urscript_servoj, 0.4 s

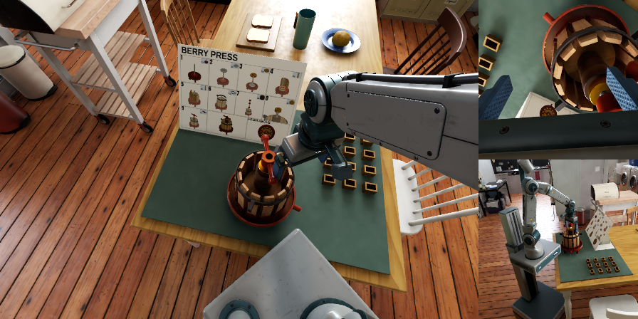R joints -20 4 43 126 -4 50 -9, 230 313 283, 2 1 -100, -96 27 -1, 110. Torso joints 519. Base. Head 52 61. Camera -37 202 763, 30 38 -87, 79 -61 0
servoj([-0.3504, 0.0650, 0.7531, 2.2035, -0.0699, 0.8730, -0.1512])
rq_move(1)
set_torso([0.519])
set_base([0.000, 0.000, 0.0000])
set_head([0.9113, 1.0621])

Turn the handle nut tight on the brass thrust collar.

servoj([-0.5112, 0.2694, 0.8080, 2.0183, -0.2496, 0.9397, -0.0729])
rq_move(0)
set_base([0.000, 0.000, 0.0005])
